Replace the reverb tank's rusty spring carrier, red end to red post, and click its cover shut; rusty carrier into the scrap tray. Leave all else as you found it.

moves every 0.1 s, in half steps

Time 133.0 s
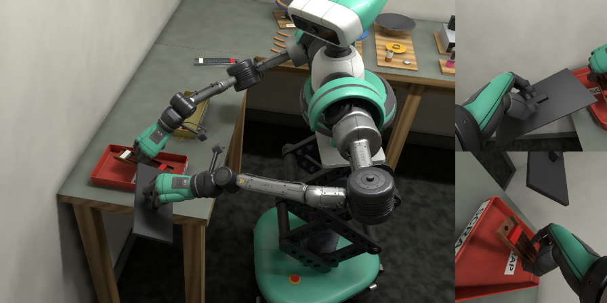C542 R446749514455586523455500411026t515519624i515574625m506545563r490542556l478541551e524720593 L463730457454586522589545509011t516467624i524442625m506441625r490457555l478458550e583681416

R499506502499498502500
R499516502
R500530500
R501538498
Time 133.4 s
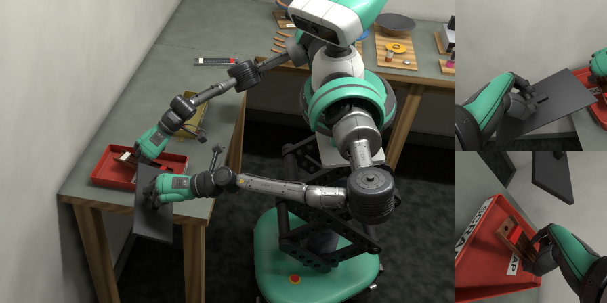C542 R446753514454586522456499410026t515519624i515574625m506545563r490542556l478541551e525721594 L463730457454586522589545509011t516467624i524442625m506441625r490457555l478458550e583681416

R501536498
R500528500
R500518500
R502514501
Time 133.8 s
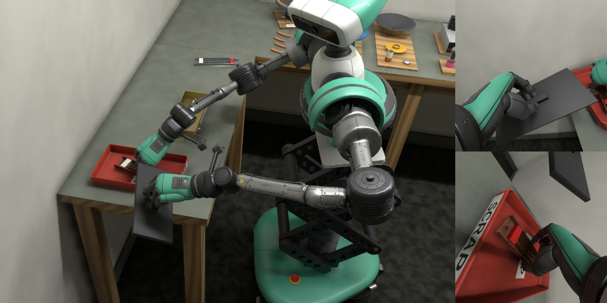C542 R446759514454586522456500410026t515519624i515574625m506545563r490542556l478541551e526723593 L463730457454586522589545509011t516467624i524442625m506441625r490457555l478458550e583681416

R502506501
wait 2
Rt500509499i501490499
Rt501500500i500499500
Rt500499500i500501500
Rt500499500i500502500
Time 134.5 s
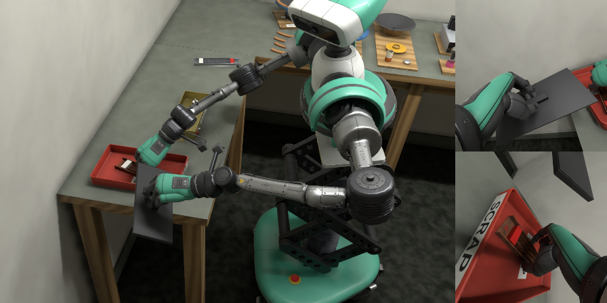C542 R446760514454586522456499410028t515517624i515576625m506545563r490542556l478541551e526724593 L463730457454586522589545509011t516467624i524442625m506441625r490457555l478458550e583681416

Rt500498500i500502500
hold
Ri500501500
Rt500499500m500499504r500499502l500499502
R500494500t500495500i500505500m500498507r500498506l501498505
R500486500t500494500i500506500m500498508r500499506l500499504
R500470500m500500506
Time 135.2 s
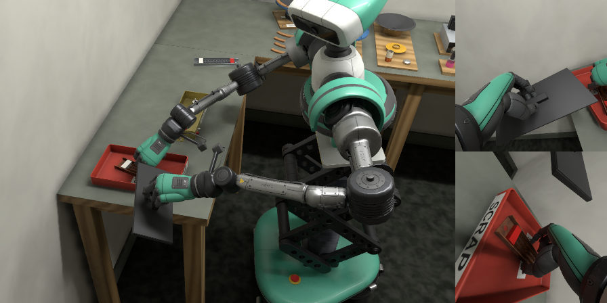C542 R446759514454586522456499410035t515512624i515581625m506543569r490540561l478540555e526724593 L463730457454586522589545509011t516467624i524442625m506441625r490457555l478458550e583681416

R500452500m500500504r500500502l500500502
R504438509500498500500r500500502
R508432525m500500502r500500502
R517446552501496498500r500500502l501500502
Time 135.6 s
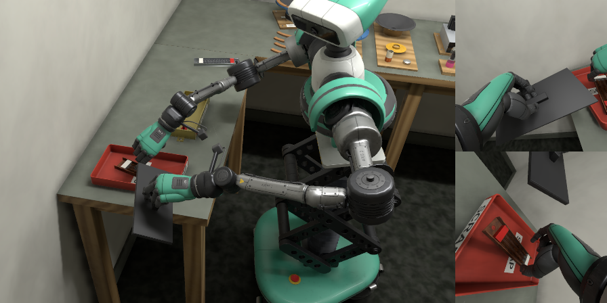C542 R446749515453586522457499410038t515510624i515583625m506543573r490540563l478540557e524721596 L463730457454586523589545509011t516467624i524442625m506441625r490457555l478458550e583681416

R526470582501494498500r500500502
R532490604500492500500e521516607
R536500613500490500500r500500501l500500501
R535500615501490498500
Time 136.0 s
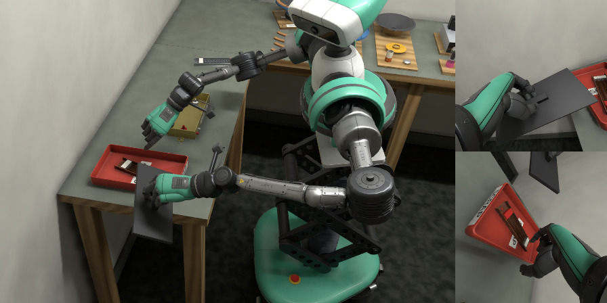C542 R451744532452586520461499408039t515509624i515584625m506543574r490540565l479540558e528723616 L463730457454586523589545509011t516467624i524442625m506441625r490457555l478458550e583681416

R536502613501490498500
R536502613501490498500
R538504614501492498500
R537502616501492498500
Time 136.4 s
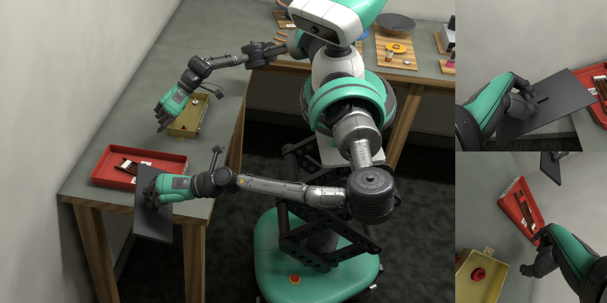C542 R460744557451586516468500405039t515509624i515584625m506543574r490540566l478540559e538724637 L463730457454586523589545509011t516467624i524442625m506441625r490457555l478458550e583681416

R535502615501490498500
R535502615501490498500
R536502613501492498500
R536500613500492500500
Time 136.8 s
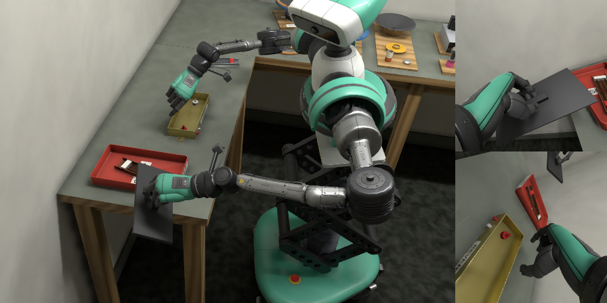C542 R467744580451586513474500403039t515509624i515584625m506543574r490540566l478540559e553719655 L463730457454586523589545509011t516467624i524442625m506441625r490457555l478458550e583681416

R536500613500490500500 Lt502482494i497511496m500506498
R537502616501490498500
R537502616501490498500
R535502615501492498500
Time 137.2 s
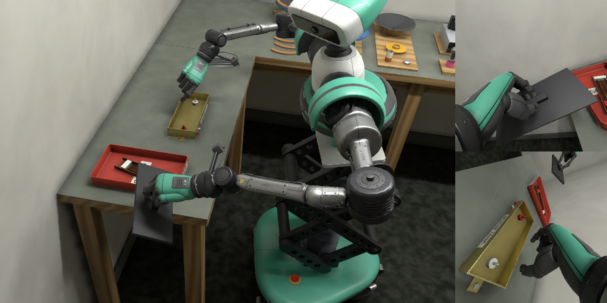C542 R474744603450586510481500402039t515509624i515584625m506543574r490540566l478540559e570706668 L463730457454586523589545509011t515467624i523441625m506441625r490457555l478458550e583681416

R536502613500492500500
R536500611500490500500
R536500613501490498500
R534498611501490498500e539418502
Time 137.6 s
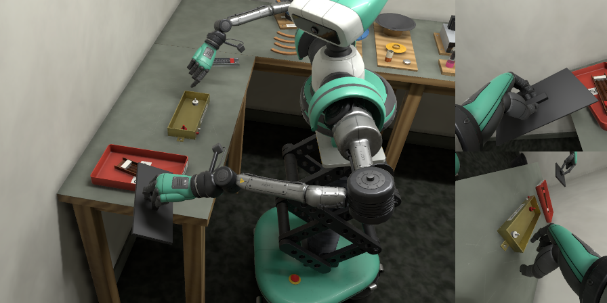C542 R482745626450586507488501401039t515509624i515584625m506543574r490540566l478540559e583686673 L463730457454586523589545509011t515467624i523441625m506441625r490457555l478458550e583681416

R534498611500490500500e536436497
R536498611500490500500
R536502611500490500500
R534500611500490500500
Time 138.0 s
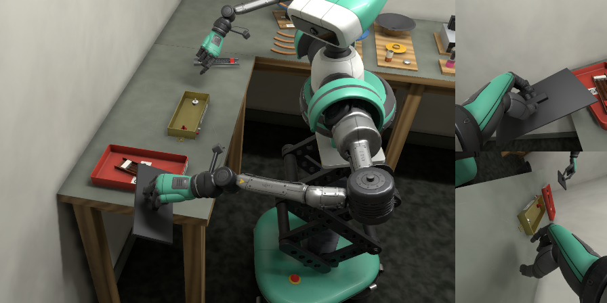C542 R488745646450586504494501400039t515509624i515584625m506543574r490540566l478540559e590675672 L463731457454586523589545509011t515467624i523441625m506441625r490457555l478458550e584681416

R536502611500490500500
R536502611501492498500
R536502611501492498500
R534506605501492498500
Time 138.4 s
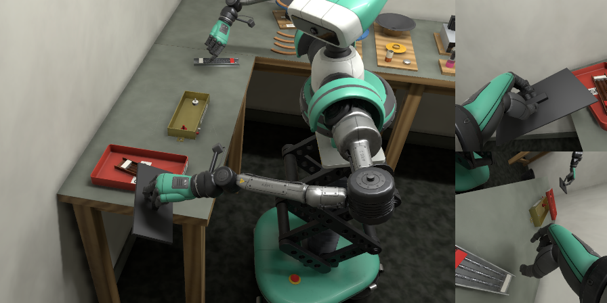C542 R496745672450586500501500400039t515509624i515584625m506543574r490540566l478540559e591676672 L463730457454586522589545509011t515467624i523441625m506441625r490457555l478458550e584681416

R531514593501492498500 Lt502482494i499510496m500507497
R522526570501494498500
R514538541501496498500
R507542519
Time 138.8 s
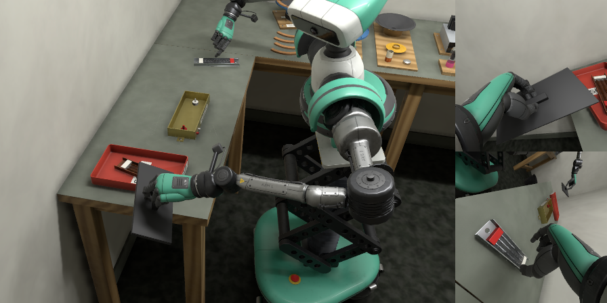C542 R501750687450587497505500400039t515509624i515584625m506543574r490540566l478540559e587682673 L463730457454586522589545509011t515467624i524442625m507441625r490457555l478458550e584681416

R503534505
R500520500502500501500
hold
R500502500
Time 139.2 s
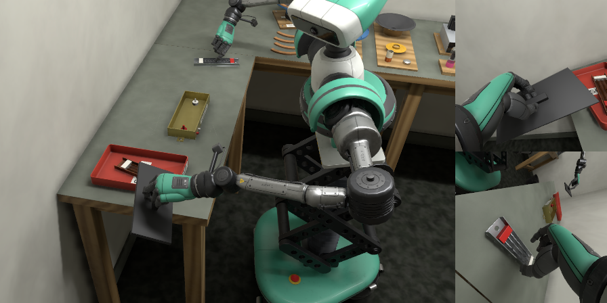C542 R501754688450587497506500400039t515509624i515584625m506543574r490540566l478540559e586684673 L463730457454586522589545509011t515467624i524442625m507441625r490457555l478458550e584681416

hold
hold
R501504498
R501510498
R501518498
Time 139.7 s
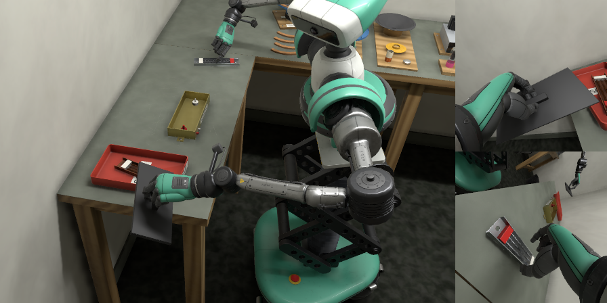C542 R501755688450587498506501400039t515509624i515584625m506543574r490540566l478540559e586684673 L463730457454586522589545509011t515467624i524442625m507441625r490457555l478458550e584681416

R502520499
R502520499
R500518500t500503500i500497500
R500516500t500505500i500495500
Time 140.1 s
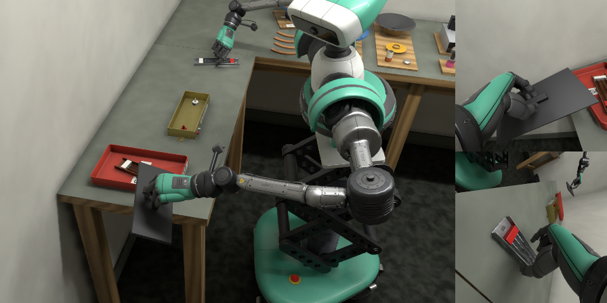C542 R501760688450587498506500400038t515510624i515583625m506543574r490540566l478540559e585686673 L463730457454586522589545509011t515467624i524442625m507441625r490457555l478458550e583681416

R500514500i500495500
Rt500504500i500495500
Rt500504500i500495500
Rt500504500i500495500
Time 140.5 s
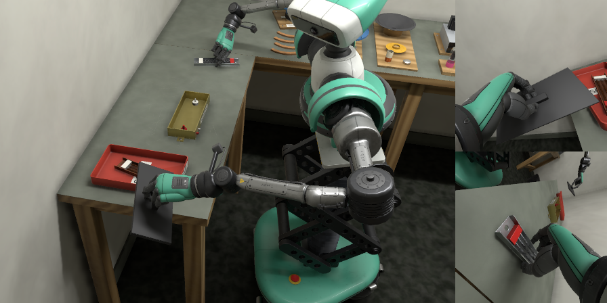C542 R501762688450587498506500400030t515515624i515577625m506543574r490540566l478540559e585687673 L463730457454586522589545509011t515467624i524442625m507441625r490457555l478458550e584681416

Rt500504500i500495500
Rt501500500i500499500
Rt501507499i501493499m500500499r500500499
Rt501514498i502486497m500500497r500500497l501500498
Rt501519497i502481496
Rm500500497r500500497l501500497
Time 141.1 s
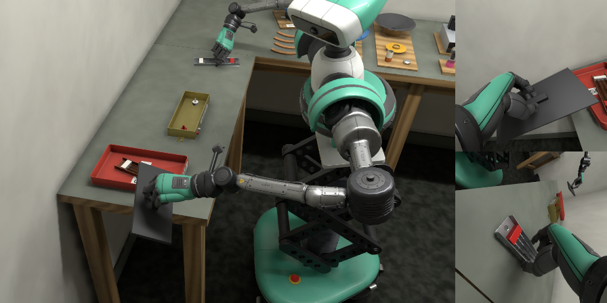C542 R501762688450587498506501400025t515518624i515573625m506543572r490540564l479540557e585687673 L463730457454586522589545509011t515467624i524442625m507441625r490457555l478458550e584681416

Rt501519497i502481496m500500497r500500497
Rt501519496m500500497l501500498
Rm500500497r500500497l500500498
Rm500500497l500500498
hold
Rm500500497r500501497l500501498
hold
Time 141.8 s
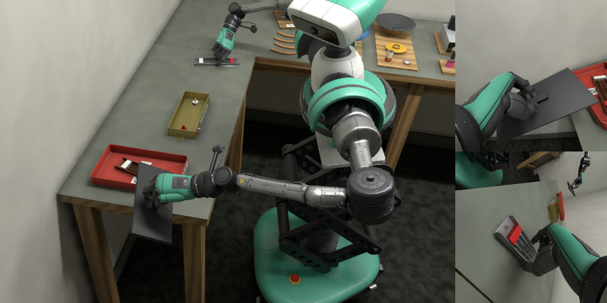C542 R501762688450587498506501400025t515518624i515573625m507544566r490540559l479540553e585687673 L463730457454586522589545509011t515467624i524442625m507441625r490457555l478458550e584681416

hold
Rm500501498r500501499l500501499 Lt503482494i498509497m499508496
Re501502498
hold
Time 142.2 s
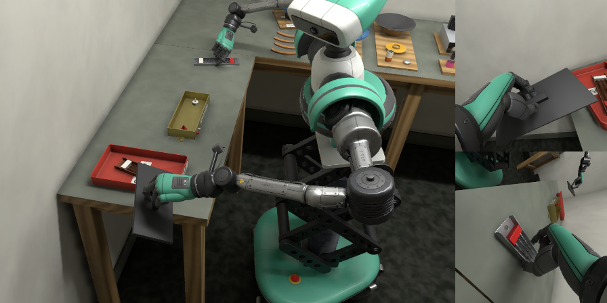C542 R501762688450587498506501400025t515518624i515573625m507544564r490541557l478541552e585687673 L463730457454586522589545509011t515467624i523441625m506441625r490457555l478458550e584681416

Rm500501499r500501499e501502498
R500498500e501502498
Re501502498
Re501502498
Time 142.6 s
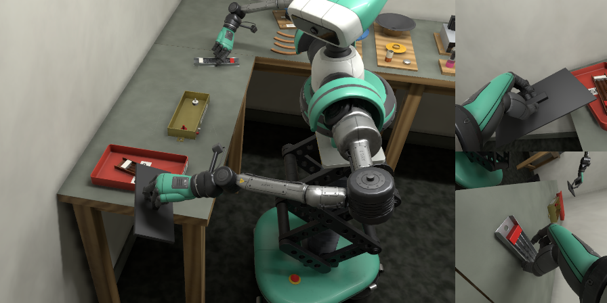C542 R501761688450587498506501400026t515518624i515573625m507545562r490542556l478542551e585688673 L463730457454586522589545509011t516467624i523441625m506441625r490457555l478458550e583681416

Re501502498
Re501502498
Re501502498
Re501500498
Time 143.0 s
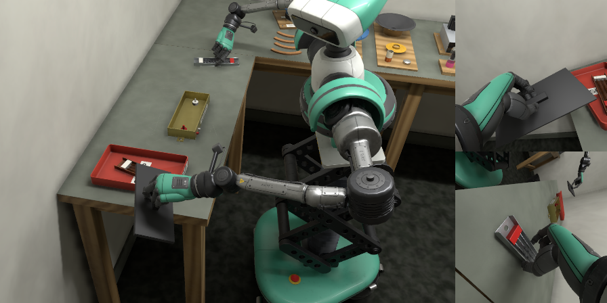C542 R501761688450587498506500400026t515518624i515573625m507545562r490542556l478542551e585688673 L463730457454586522589545509011t516467624i523441625m506441625r490457555l478458550e583681416

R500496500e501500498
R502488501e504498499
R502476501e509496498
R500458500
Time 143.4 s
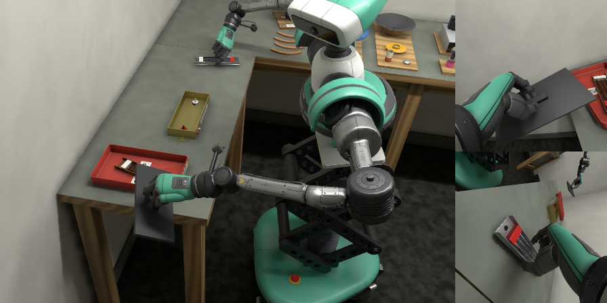C542 R501760688450587498506500400026t515518624i515573625m507545562r490542556l478542551e586687673 L463731457454586522589545509011t516467624i523441625m506441625r490457555l478458550e583681416

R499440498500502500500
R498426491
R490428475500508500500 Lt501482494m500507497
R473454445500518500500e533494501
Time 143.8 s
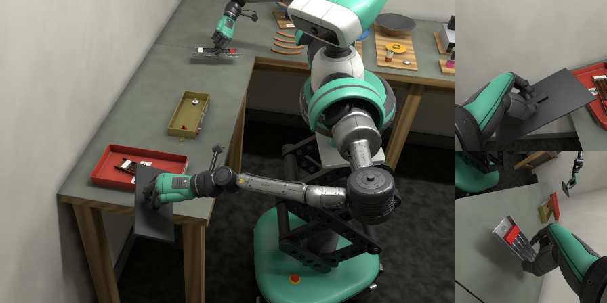C542 R500746686450587499503501400013t515527623i516564624m507545562r490542556l478542551e590684673 L463730457454586522589545509011t516467624i523441625m506441625r490457555l478458550e584681416

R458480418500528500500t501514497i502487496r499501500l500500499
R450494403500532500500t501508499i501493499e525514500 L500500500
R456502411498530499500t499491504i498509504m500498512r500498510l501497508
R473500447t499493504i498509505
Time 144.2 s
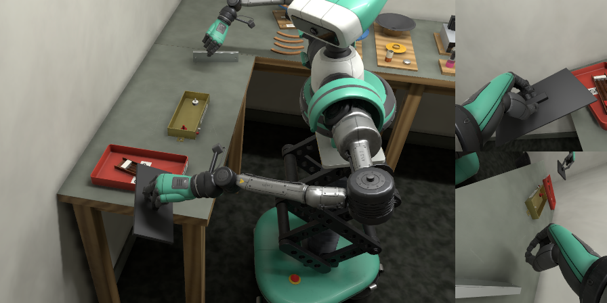C542 R492744670451587508485501401000t516539621i517552621m507545563r490543556l478541551e595685673 L463731457454586522589545509011t515467624i523441625m506441625r490457555l478458550e583681416

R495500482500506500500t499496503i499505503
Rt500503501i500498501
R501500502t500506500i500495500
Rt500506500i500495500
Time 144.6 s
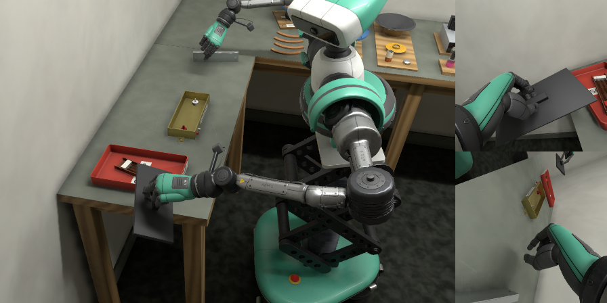C542 R491744666452587511480501402002t515534624i516559626m507543574r490540566l479539559e596685673 L463730457454586522589545509011t515467624i523441625m506441625r490457555l478458550e584681416

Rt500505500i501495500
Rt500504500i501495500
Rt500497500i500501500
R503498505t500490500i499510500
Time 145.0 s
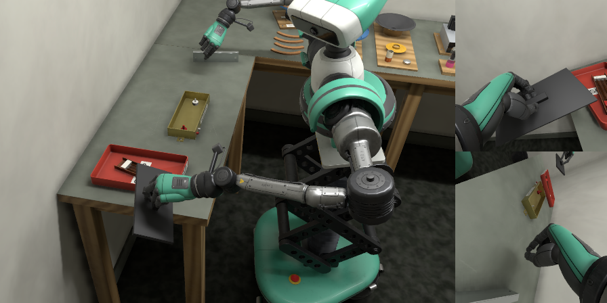C542 R490744666451587511480501402000t515540624i517554626m507543574r490540566l479539559e596685673 L463730457454586522589545509011t515467624i523441625m506441625r490457555l478458550e584681416

R507498514500496500500t499487500i498514500
R511496528500492500500
R516496542500488500500t500495500
R523496560500484500500
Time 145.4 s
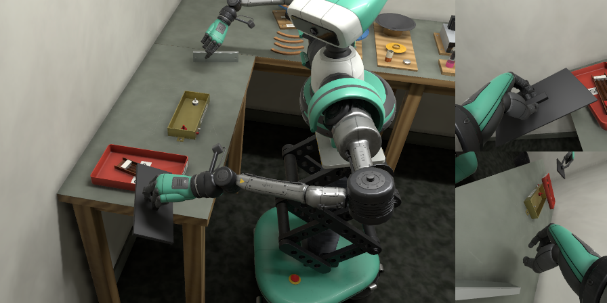C542 R492743670451587509484501401012t515527624i515566626m507543574r490540566l479539559e595685673 L463730457454586522589545509011t515467624i523441625m506441625r490457555l478458550e584681416

R528496574500482500500
R532494581500480500500
R530496581500480500500
R523504562500484500500
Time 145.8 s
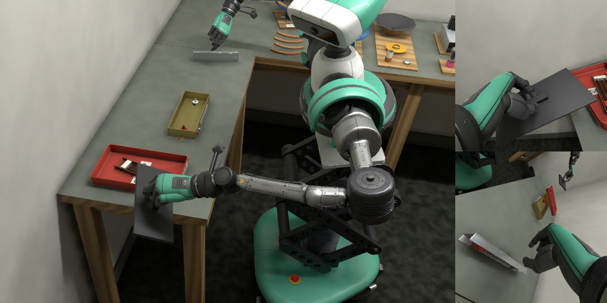C542 R498742687450587501499500400013t515527624i515567626m507543574r490540566l479539559e591686673 L463730457454586522589545509011t515467624i523441625m506441625r490457555l478458550e584681416

R514516539500490500500
R507520519
R504518507
hold
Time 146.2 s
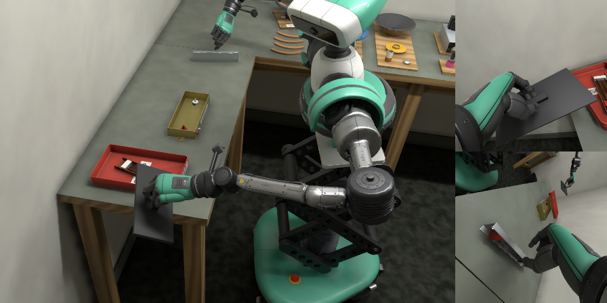C542 R500746692450587498503500400013t515527624i515567626m507543574r490540566l479539559e587687673 L463730457454586522589545509011t515467624i523441625m506441625r490457555l478458550e584681416

R500504500
hold
hold
R500504500500498500500
R500510500
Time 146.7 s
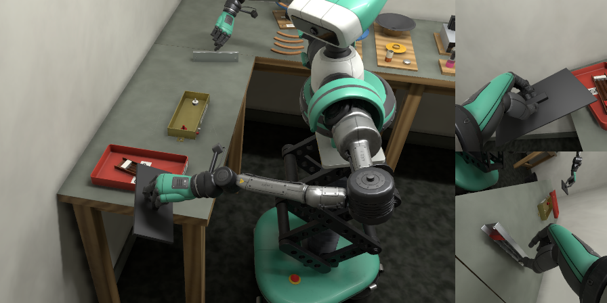C542 R500747692450587499504500400013t515527624i515567626m507543574r490540566l479539559e587687673 L463730457454586522589545509011t515467624i523441625m506441625r490457555l478458550e584681416

R501518498
R501522498
R500522500
R501518502t500504500i500495500
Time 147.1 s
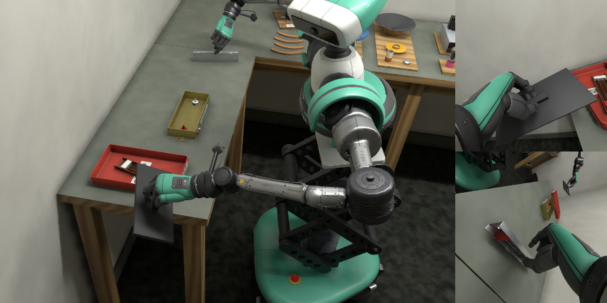C542 R500751692450587498504500400013t515527624i515567626m507543574r490540566l479539559e586688673 L463730457454586522589545509011t515467624i523441625m506441625r490457555l478458550e584681416

R502514501t500506500i501493500
R500512500i501493500
Rt500505500i501493500
R500502500t500504500i501493500
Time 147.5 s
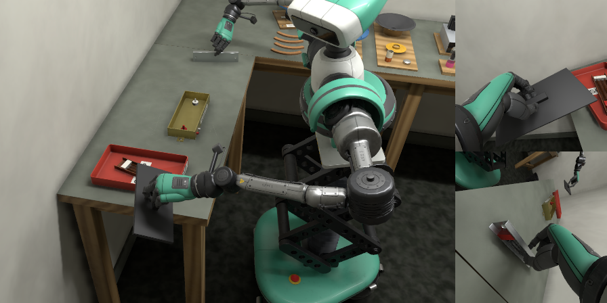C542 R500753692450587498504500400004t515532625i516560626m507543574r490540566l479539559e585688673 L463730457454586522589545509011t515467624i523441625m506441625r490457555l478458550e584681416

Rt500505500i500498499
Rt500504499i501494498
Rt501509497i502489496m500500497r500500498l500501498
Rt501514495i503484494r500500497l501500497
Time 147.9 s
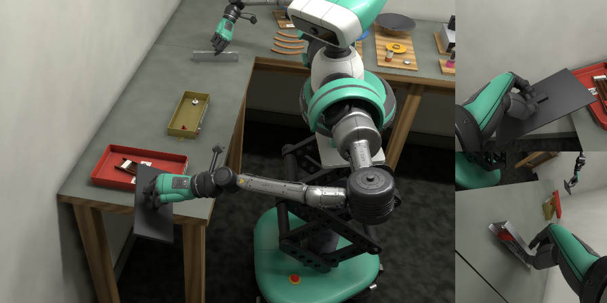C542 R500753692450587498504500400002t515534625i516558626m507543574r490540566l479539559e585688673 L463730457454586522589545509011t515467624i523441625m506441625r490457555l478458550e584681416

Rt501514495m500500497l501500497
Rt501515495i502485495m500500497r500500497l501501497
Rm500500497r500500497l501501497
Rm500500497
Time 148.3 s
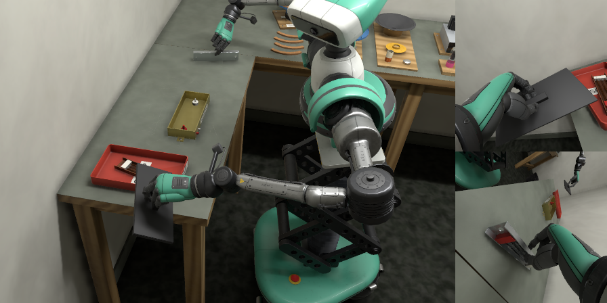C542 R500753692450587498504500400000t515535624i517557626m507543569r490541562l479540555e585688673 L463730457454586522589545509011t515467624i523441625m506441625r490457555l478458550e584681416

Rt502514495m500500497r500500497l500500498
hold
Rm500500497r500501497l500500498
hold
Rm500500497r500501498l500501499
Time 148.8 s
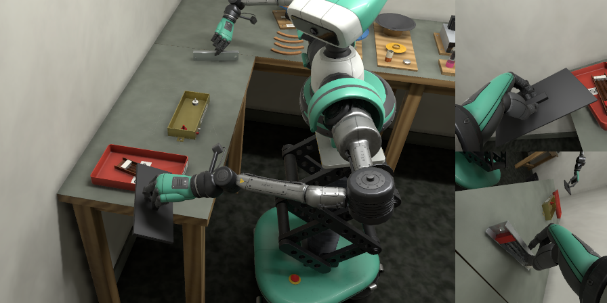C542 R500753692450587498504500400000t515535624i517557626m507544566r490541558l479540552e585688673 L463730457454586522589545509011t515467624i523441625m506441625r490457555l478458550e584681416

hold
R502498499502500501500
R502498494508500500500m500501499r499501499l500501499
R503498490516500500500
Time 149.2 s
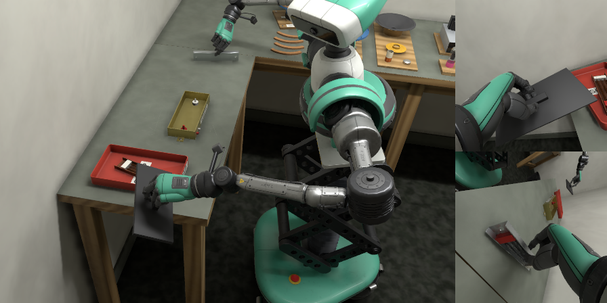C542 R500754692450587501504504400000t515535624i517557626m507544563r490542557l478541551e586688673 L463730457454586522589545509011t515467624i523441625m506441625r490457555l478458550e584681416

R501496488525500500500
R502496484529500502500
R501498482532500503500
R503502482537500502500
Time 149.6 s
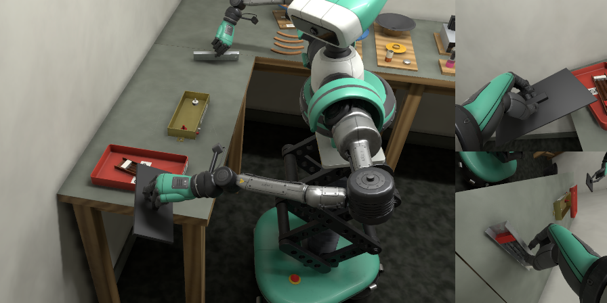C542 R501753689449584520504525403001t515535624i517557626m507545563r490542556l478541551e594685673 L463730457454586522589545509011t515467624i523441625m506441625r490457555l478458550e584681416

R501502482537500502500
R501502480535500501500t501507498i500492497
R501504482535500501500t499500500i500499500e524494496
R502504484533500501500t500499500i500501500e519498497
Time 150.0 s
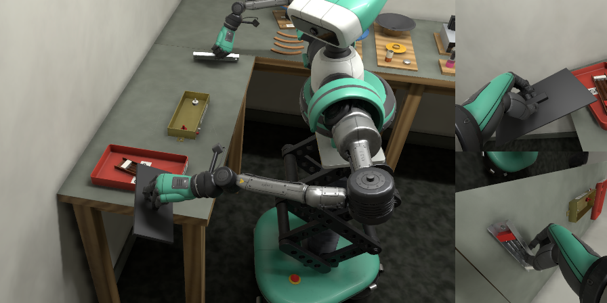C542 R501754686448575540503549413002t515534624i516558626m507545563r490542556l478541551e599683672 L463731457454586522589545509011t515467624i523441625m506441625r490457555l478458550e584681416

R502504486529500502500t500499500i501501500 Lt500482494i499509497
R501502490518500501500t500498500i500502500
R502506494506500500500t500498499i500502499
R501506498496500499500t500491500i499510499m500500503r500500503l500500502
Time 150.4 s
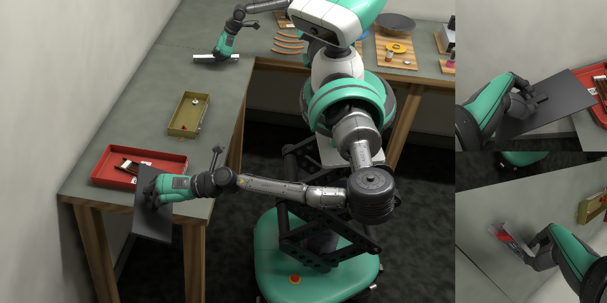C542 R501754685448570548503558419005t515532624i517560626m507545563r490542556l478541551e601682672 L463730457454586522589545509011t515467624i524441625m506441625r490457555l478458550e583681416

R501506498490500499500t500487500i499514499m500499504r500499504l500499503
R502506501485500500500t500483500i499517499m500499508r501497505l501498506
R501504502482500499500t500483500i499518499m500499507r500499505l500499503
R499504502480500499500t500489500i500515499m499500506r500499504
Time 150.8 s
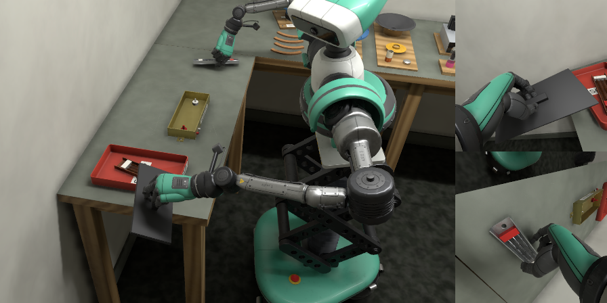C542 R501756684449576540503549413035t515512624i515582625m507543571r490540562l478540556e600683672 L463730457454586522589545509011t515467624i524441625m507441625r490457555l478458550e583681416

R498504501479500501500t500495500i500510499m499500504r500501503l500500502
R499506502477500500500i500501500r500500502
R501506504477500500500i500496501m500500501r500500502 Lt502483494i499508497m499509496
R501506502478500498500l500500502
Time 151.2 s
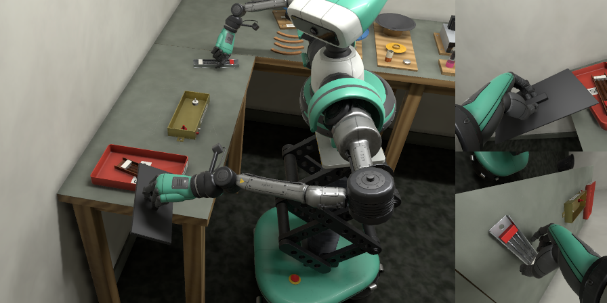C542 R501758684449581528503534406039t515510624i515585625m506543574r490540565l478540558e598684672 L463730457454586522589545509011t515467624i524441625m506441625r490457555l478458550e584681416

R499506502480500499500
R499506502482500499500
R499504502484500500500l501500501
R501504502487500501500
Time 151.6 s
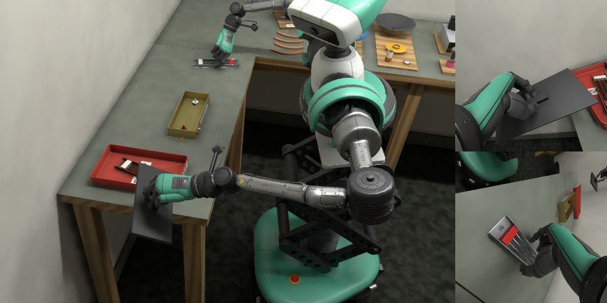C542 R501759684449584518504523403039t515510624i515584625m506543574r490540566l478540559e595686673 L463730457454586522589545509011t515467624i524441625m506441625r490457555l478458550e584681416

R502502501492500500500
Rl500499500
hold
R500500500
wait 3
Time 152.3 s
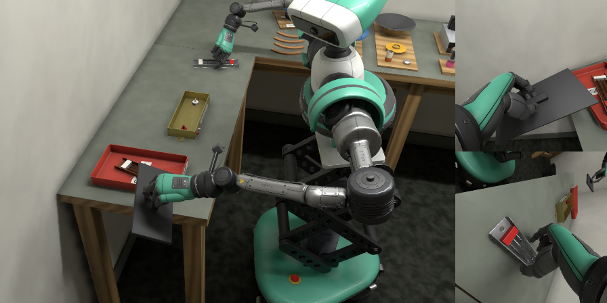C542 R501759684450585515504520402038t515510624i515584625m506543574r490540566l478539559e594686673 L463730457454586522589545509011t515467624i524441625m506441625r490457555l478458550e584681416

R501502502494500500500 Lt503482494
R501504502487498501500
R501508504480496499500
R500510508476496498500t500503500i500497500
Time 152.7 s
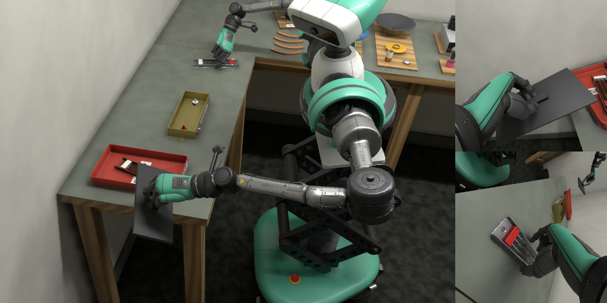C542 R501760685450586505505509401038t515510624i515584625m506543574r490540566l478539559e591687673 L463730457454586522589545509011t516467624i524441625m506441625r490457555l478458550e584681416

R500510508480496499500t500505500i500495500
R501506504485496500500
R501502502491498502500t500504500i500495500
Rt500504500i500495500
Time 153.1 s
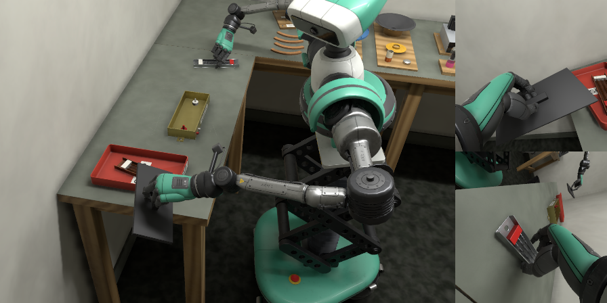C542 R501762685450586496507500400031t515515624i515579625m506543574r490540566l478539559e586689673 L463730457454586522589545509011t516467624i524441625m506441625r490457555l478458550e583681416

Ri500495500
Rt500504500i500495500
Rt500499500i500499500
Rt500507499i500493499m500500499r500500499l500500499
Rt501514498i501486497m500500497r500500497l501500497
Rt501519497i502481496
Rm500500497r500500497l501501497
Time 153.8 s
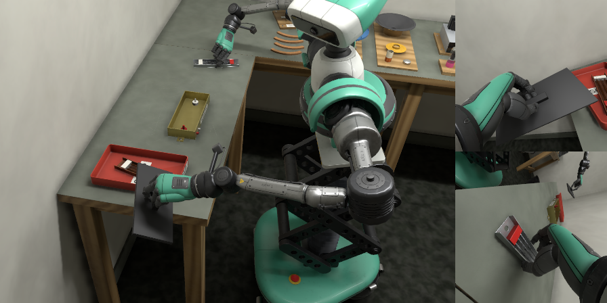C542 R501762685450586496507500400025t515518624i515574625m506543572r490540563l479539557e586689673 L463730457454586522589545509011t516467624i524441625m506441625r490457555l478458550e584681416

Rt501519496i502481496m500500497r500500497l501501497
R501498498m500500497
R500490500m500500497r500500497l500500498
R500480500m500500497r500501497l500500498
